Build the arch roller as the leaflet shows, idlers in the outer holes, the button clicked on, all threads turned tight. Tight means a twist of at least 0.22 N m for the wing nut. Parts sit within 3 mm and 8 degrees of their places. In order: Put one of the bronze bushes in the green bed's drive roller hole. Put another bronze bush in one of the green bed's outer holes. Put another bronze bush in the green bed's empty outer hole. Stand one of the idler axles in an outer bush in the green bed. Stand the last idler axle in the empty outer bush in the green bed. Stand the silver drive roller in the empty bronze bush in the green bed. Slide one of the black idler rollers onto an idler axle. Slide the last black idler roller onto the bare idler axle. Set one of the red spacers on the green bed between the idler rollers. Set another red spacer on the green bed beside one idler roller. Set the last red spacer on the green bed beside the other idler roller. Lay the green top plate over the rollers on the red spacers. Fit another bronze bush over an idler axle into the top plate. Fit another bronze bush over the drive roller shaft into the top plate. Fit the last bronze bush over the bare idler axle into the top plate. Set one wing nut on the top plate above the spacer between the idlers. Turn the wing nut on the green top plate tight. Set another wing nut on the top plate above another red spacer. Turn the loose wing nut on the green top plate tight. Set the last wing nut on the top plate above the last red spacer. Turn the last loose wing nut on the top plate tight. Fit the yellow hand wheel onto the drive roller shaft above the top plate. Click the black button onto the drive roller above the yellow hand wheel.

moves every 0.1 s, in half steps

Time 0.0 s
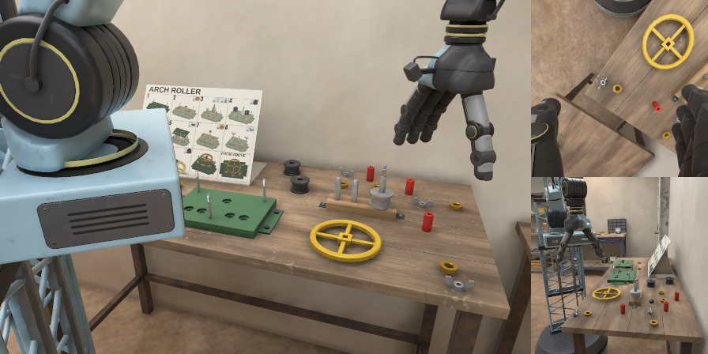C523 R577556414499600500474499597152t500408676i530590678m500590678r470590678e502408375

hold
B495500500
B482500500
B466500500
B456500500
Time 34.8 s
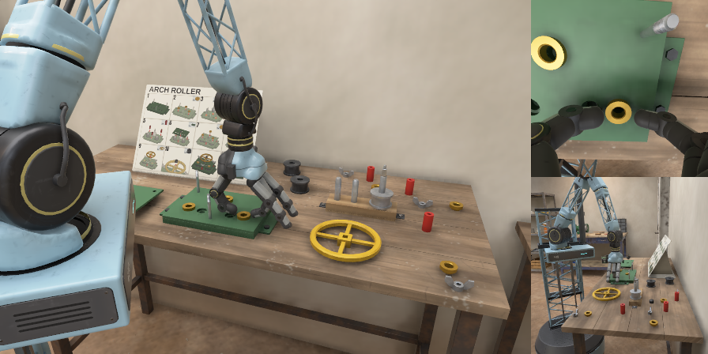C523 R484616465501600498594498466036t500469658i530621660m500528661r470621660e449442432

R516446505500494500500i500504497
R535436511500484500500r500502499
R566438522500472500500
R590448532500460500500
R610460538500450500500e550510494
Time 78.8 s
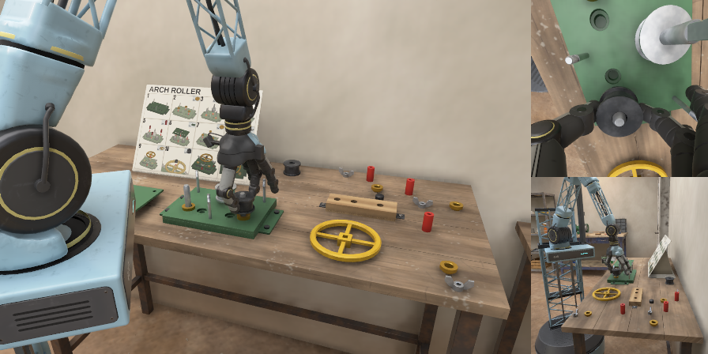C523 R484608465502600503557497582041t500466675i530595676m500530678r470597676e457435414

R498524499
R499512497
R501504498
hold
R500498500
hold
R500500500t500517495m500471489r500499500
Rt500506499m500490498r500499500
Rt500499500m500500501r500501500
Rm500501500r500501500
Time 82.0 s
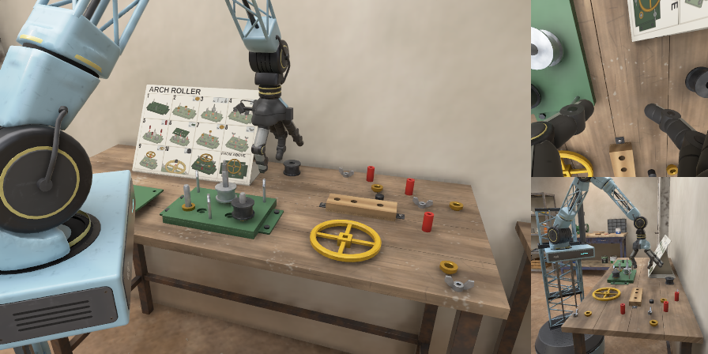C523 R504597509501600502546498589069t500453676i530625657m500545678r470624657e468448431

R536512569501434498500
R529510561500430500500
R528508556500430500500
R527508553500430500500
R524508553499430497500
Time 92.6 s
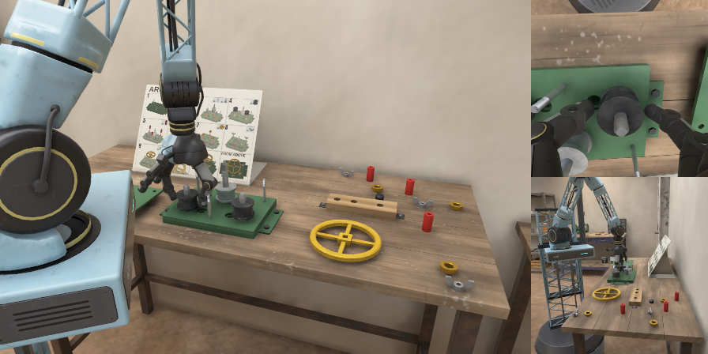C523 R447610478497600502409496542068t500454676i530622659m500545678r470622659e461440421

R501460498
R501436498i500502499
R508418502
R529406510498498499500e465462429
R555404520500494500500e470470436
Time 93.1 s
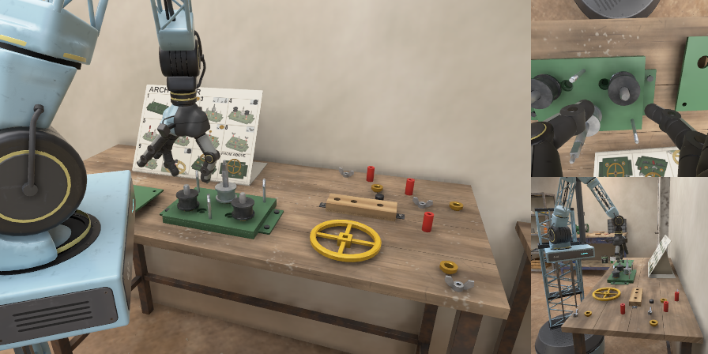C523 R451590479497600503409496541068t500454676i530625657m500545678r470625657e455432406

R584424535501490498500e502490460
R611454544501490498500e539510488
R624486549501488498500
R626504550501488498500
R625516547501486498500
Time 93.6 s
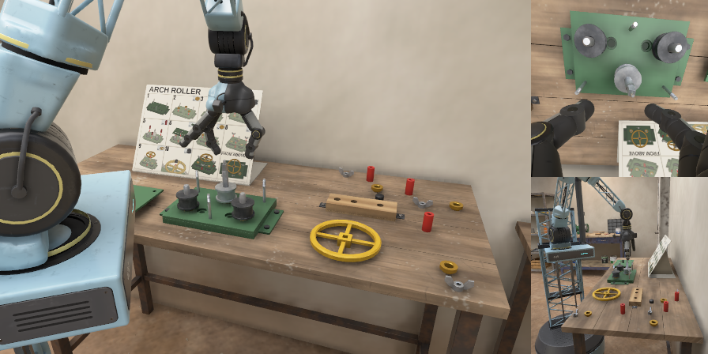C523 R480583491497600504405496530068t500454676i530625657m500545678r470625657e465434403

R625522547502486497500
R624524549505486496500
R622522548505486496500
R625524547504484498500
R624524549504484498500
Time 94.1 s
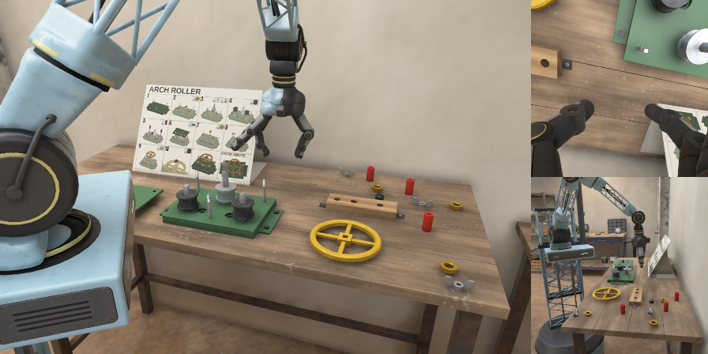C523 R513589504498600505401497516068t500454676i530625657m500545678r470625657e487449409

R622524548505486496500
R622522548503486495500
R624524549503486495500
R624526549505486496500
R623524546505486496500
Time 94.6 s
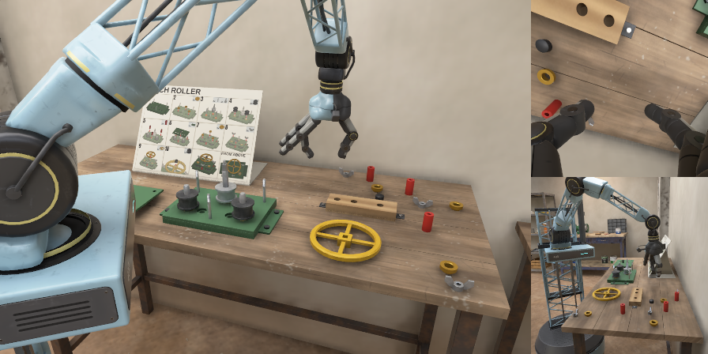C523 R545595517498600508400498503068t500454676i530625657m500545678r470625657e505469416

R623522546504486498500
R619526546504488498500
R613528545504490498500
R595526539502492497500
R578524533502494497500
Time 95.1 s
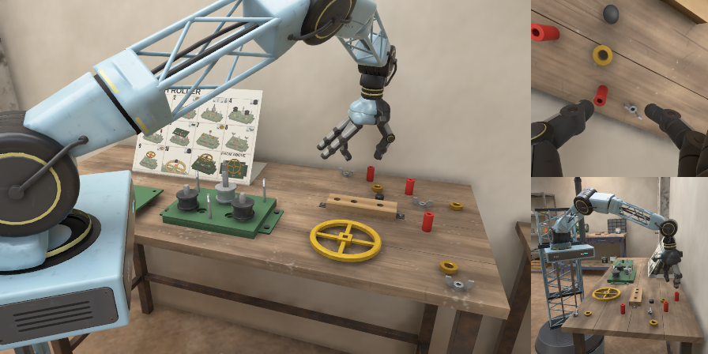C523 R573602528497600509400498492068t500454676i530625657m500545678r470625657e517494426

R555524525
R538522515502498497500
R517518510
R505512503
R500506500
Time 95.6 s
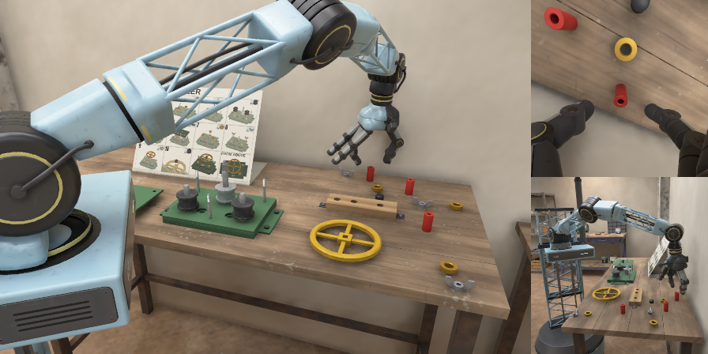C523 R580606531499599510400500491068t500454676i530625657m500545678r470625657e519505431

hold
hold
hold
R498514499t500502500m500498500
R497528501t500505500m500495500
R497534501t500508500m500491500
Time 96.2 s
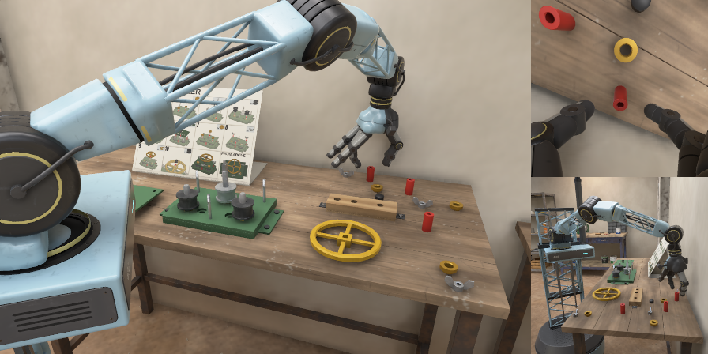C523 R580609531499599510400500491065t500455676i530625657m500543678r470625657e519506431

R500528500t500511500m500489500
R500520500t500512500m500488500
R500512500t500501500m500498500
Rt500508499i500498501m500488497r500498501
Rt500501500i500500499m500498500r500500499
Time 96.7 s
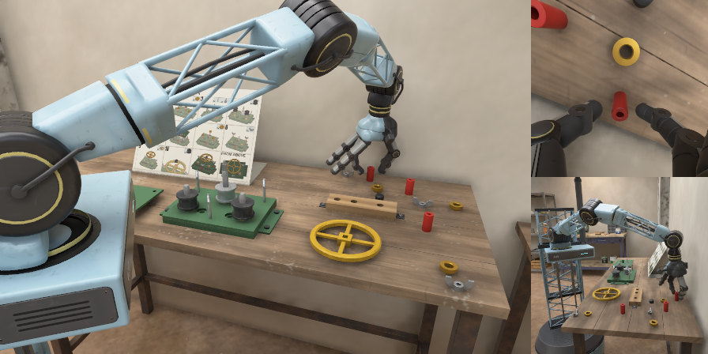C523 R580614531499599510400500491044t500465676i530624658m500531678r470624658e520508432

R500500500t500504500i500501499m500496500r500501499
Rt500503500i500501499m500496500r500501499
Rt500514496i500497503m500479493r500497503
Rt500502500i500500501m500500501r500500501
Rt500503501i500501499m500502502r500501499
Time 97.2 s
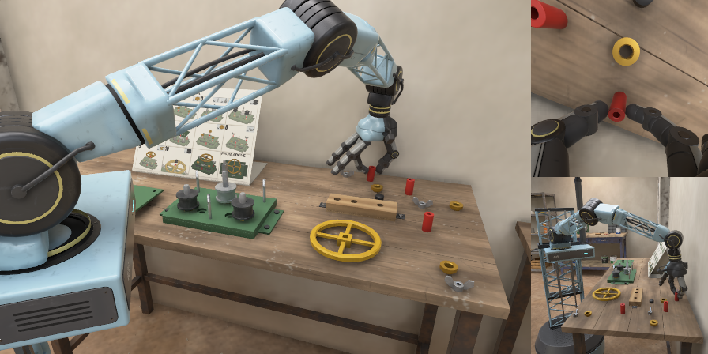C523 R580614531499599510400500491020t500474674i530623658m500517675r470623658e520509432

Rt500499501i500501499m500502502r500501499
Rt500506499i500497503m500489497r500497503
Rt500512496i500495504m500479492r500495504
Rt500501501i500504496m500502501r500504496
Rt500501500i500504496m500500501r500504496
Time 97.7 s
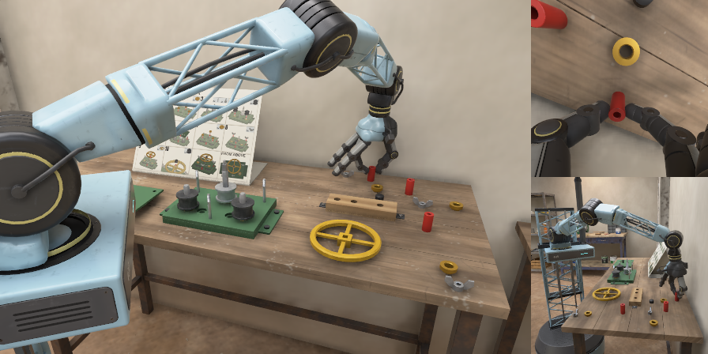C523 R580614531499599510400500491018t500476675i530619662m500517676r470619662e520509432

Rt500506498i500499501m500492497r500499501
Rt500512496i500492506m500481493r500492506
Ri500492506r500492506
Rt500512496i500492506m500482493r500492506
Rt500513496i500492505r500492505
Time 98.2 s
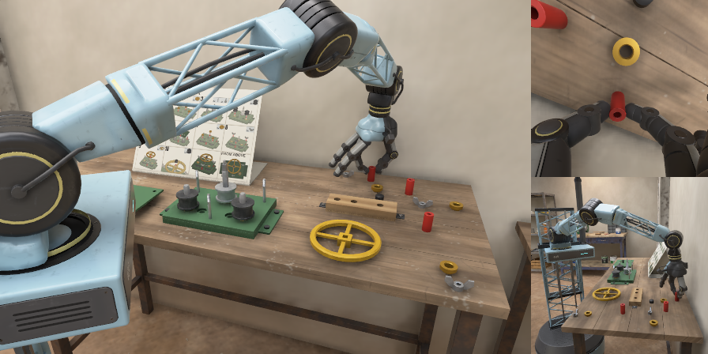C523 R580614531499599510400500491016t500477675i530615665m500516676r470614665e520509432

Ri500492505r500492505
Ri500492505r500492505
R498490499t500512496i500492505r500492505
R497474498i500492505r500492505
R489454491i500492504m500481492r500491504
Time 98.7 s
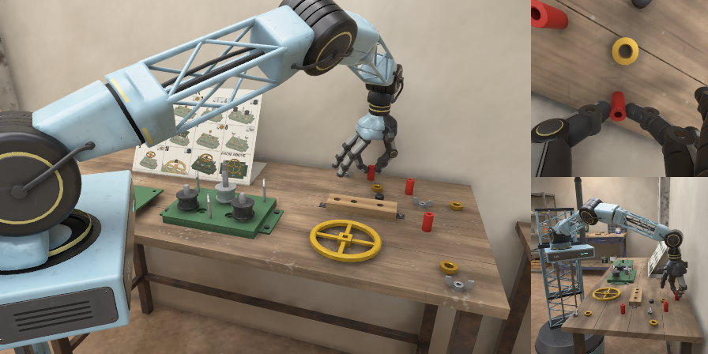C523 R579612531499599510400500491016t500477675i530603673m500516677r470602673e520507431

R473440482500498500500i500493503r500494503
R450436471500494500500i500495502r500495502
R425438459500490500500
R407446446500488500500
R396456440499488502500
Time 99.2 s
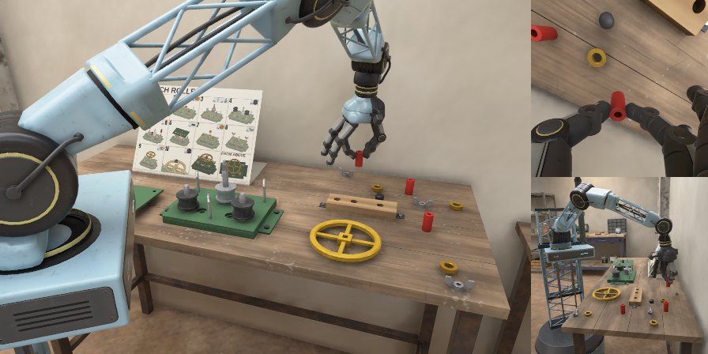C523 R565597522499599511401501485016t500477675i530596676m500516677r470595676e515484420

R392466440499486502500
R390474439499484502500
R388478438499484502500
R388480438498484503500
R388484438498484503500
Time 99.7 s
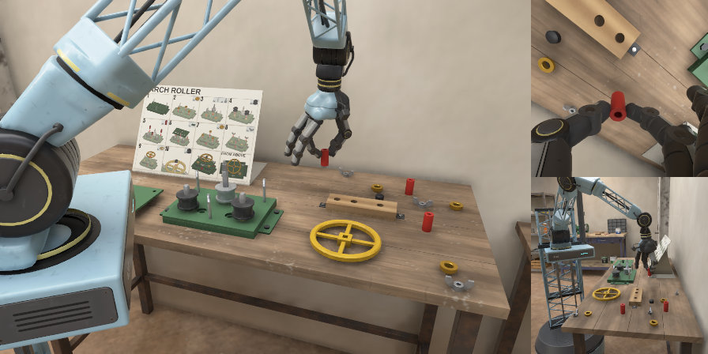C523 R536590505498599510404501472016t500477675i530596676m500516677r470595676e504461405

R388488438501482503500
R388488438499482502500
R388490438498482503500
R387490439498484503500
R389492436499484502500
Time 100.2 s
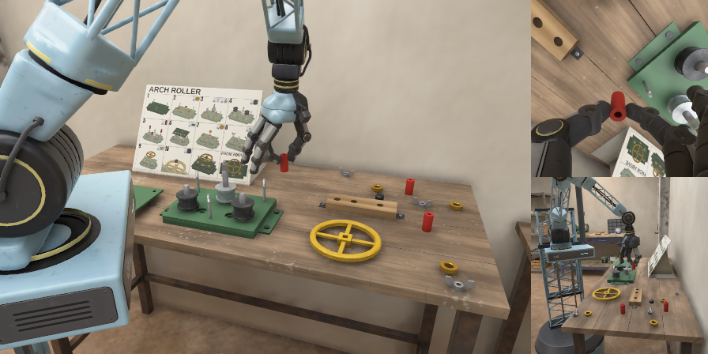C523 R507588489496599510409501458016t500477675i530596676m500516677r470595676e490446394

R388490438499484502500
R388492438499484502500
R390494439499486502500
R393496441499486502500
R405496449498488503500
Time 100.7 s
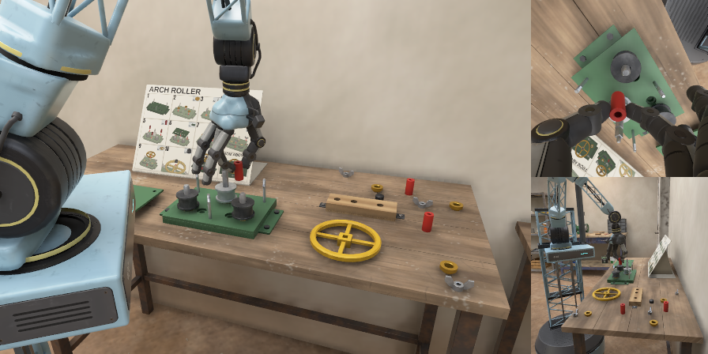C523 R478586472496599509415502447015t500477675i530596676m500516677r470595676e472433385

R423500458498492503500
R440504468499494502500
R456506477501496503500
R473508487
R491510495
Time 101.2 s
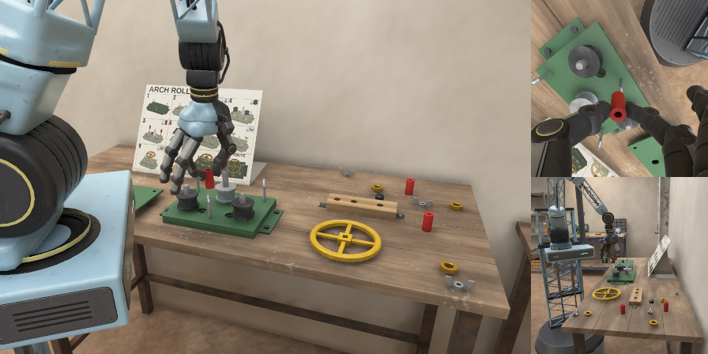C523 R463587464495599509418501443015t500477675i530596676m500516677r470595676e463429383

R498510499
hold
hold
hold
R497508501499500502500
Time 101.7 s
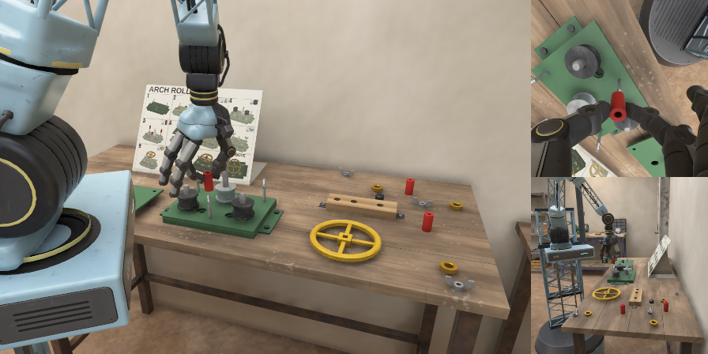C523 R463588464494599509418500443015t500477675i530596676m500516677r470595676e465430384

R496518502496500502500
R498520503496500502500
R499516502499500502500
R498524499
R498536499
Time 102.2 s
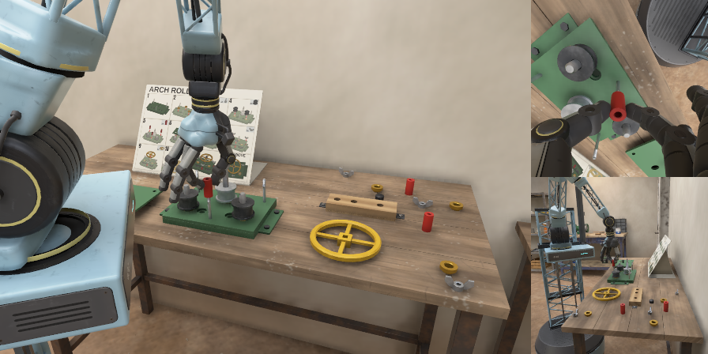C523 R462593464492599507418498443015t500477675i530596676m500516677r470595676e470433388

R499548502
R500550500
R501548498
R500540500
R500528500
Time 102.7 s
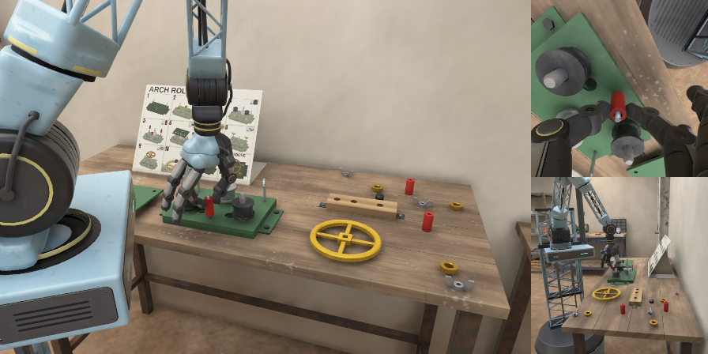C523 R462606464492599507418497443015t500477675i530596676m500516677r470595676e476439399

R500516500
R500506500
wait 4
Rt500506498m500490496
Rt500501500m500499500
Rt500499500m500501500
hold
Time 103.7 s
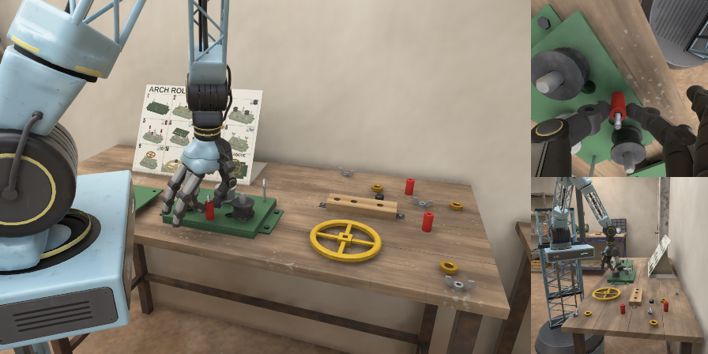C523 R462608464492599507418498443019t500476675i530596676m500518677r470595676e477439401

Rt500499500m500501500
Rt500499500
Rt500495500i500502499m500505500r500502499
Rt500493500i500514492m500509500r500515492
Ri500517491r500517491
Rt500497501i500516490m500505501r500516490
R500492500t500500501i500514490r500515489
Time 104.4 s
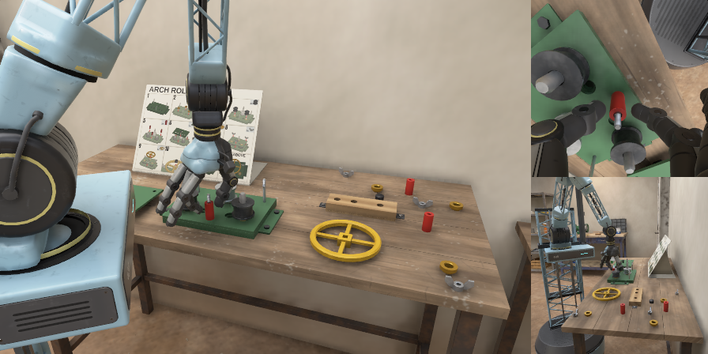C523 R462608464492599507418498443033t500470675i530609669m500526677r470609669e477439401

R500474500i500513490r500513490
R504452500t500501500i500509493r500509493
R515436502500504500500i500506496r500505496
R542436511500510500500i500503498
R578448522500518500500r500502499
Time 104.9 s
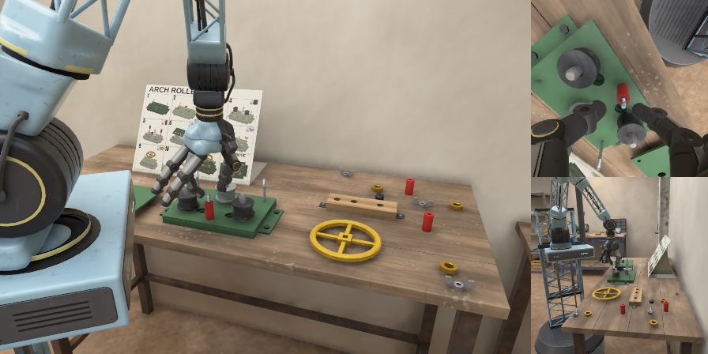C523 R466596465493599507416498445034t500470676i530625657m500527678r470623658e473435390

R606466532498528499500
R620484537498534499500
R621498538498536499500
R622506536498538499500
R625510536497542498500
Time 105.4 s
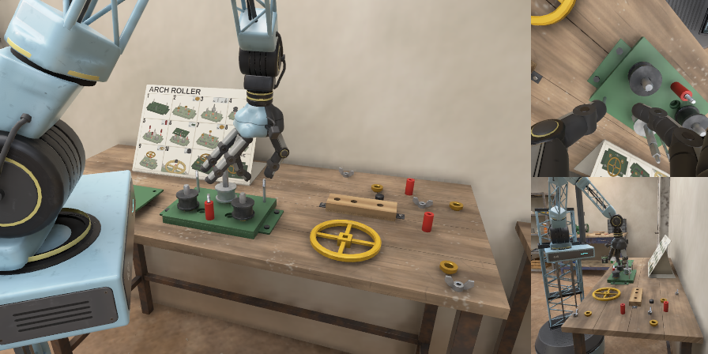C523 R496592474495600507404497472034t500470676i530624657m500527678r470625657e483440389

R624510537498544496500
R624512537498544496500
R622512536498546496500
R624512537498548496500
R624512537498548496500
